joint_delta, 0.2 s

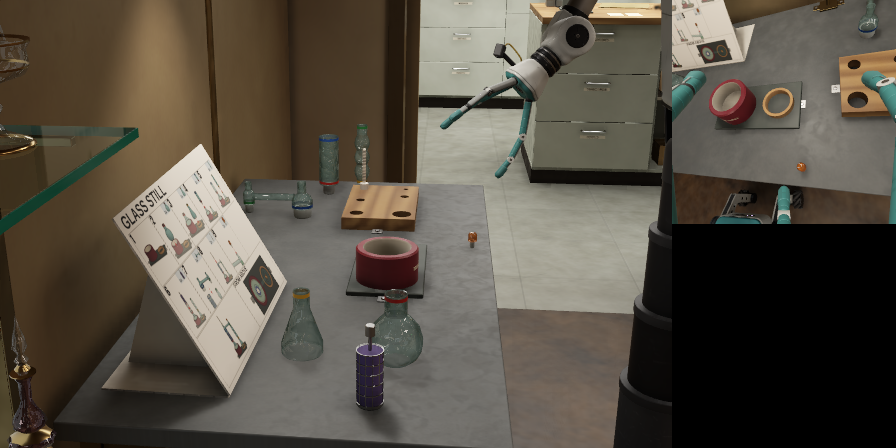R joints 35 115 -95 129 -93 -16 -51, 322 -388 224, 72 23 -66, -33 -72 -61, 175, tips 0 -96 200, 83 48 200, -83 48 200. Torso joints 451. Base. Camera 510 1367 648, 4 -94 -33, -100 -4 -1

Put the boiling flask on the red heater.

R574455507489538610659500m500500500 B500500500
